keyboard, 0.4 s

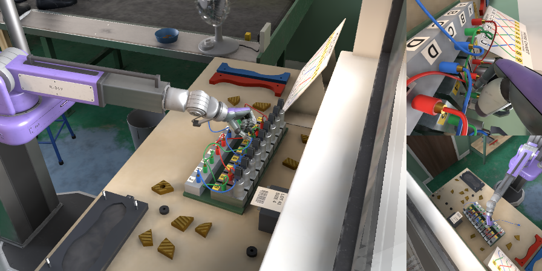R 124 886 1138, 59 69 -42, 59 -1 81, 0, tips 13 35 122, 16 58 121, 7 33 71, -8 29 64, -17 31 57. Base. Camera 962, -3 61 79, 100 4 0

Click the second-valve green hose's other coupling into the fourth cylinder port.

> a1 r4 thumb 0 -2 1 index 0 1 1 middle 0 0 -1
